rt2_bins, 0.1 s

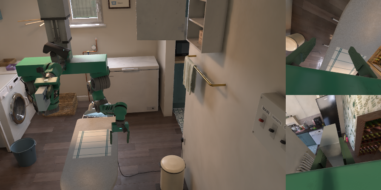R 606 25 1555, 98 0 -21, 0 -100 0, 33. L 315 355 1043, 13 -9 -99, 14 -98 11, 104. Base. Camera 1606 408 2047, -89 8 -45, 10 100 -2

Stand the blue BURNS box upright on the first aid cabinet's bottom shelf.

0 128 128 136 128 128 128 192 128 128 136 128 128 128 0 128 128 128
